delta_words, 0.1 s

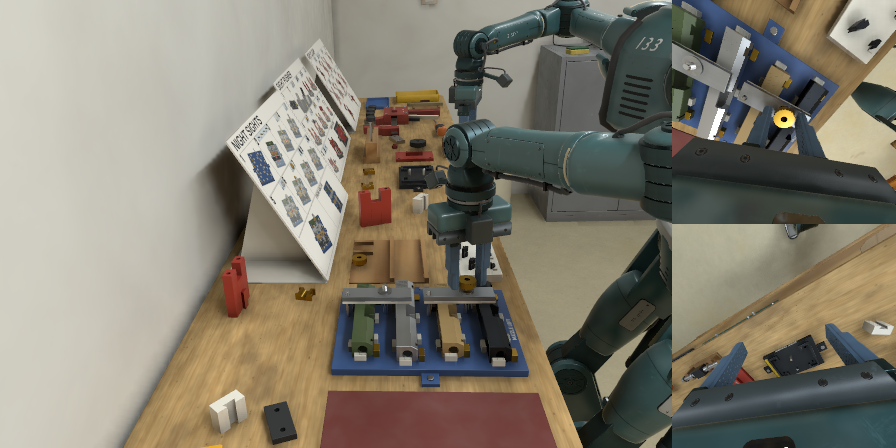R 296 387 1364, 0 100 0, -35 0 -93, 110. L 172 439 763, 0 100 0, 98 0 21, 33. Base. Camera 510, -2 41 91, 100 6 0

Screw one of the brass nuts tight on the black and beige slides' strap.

R right 0 L right 0 ccw 26 B500500500
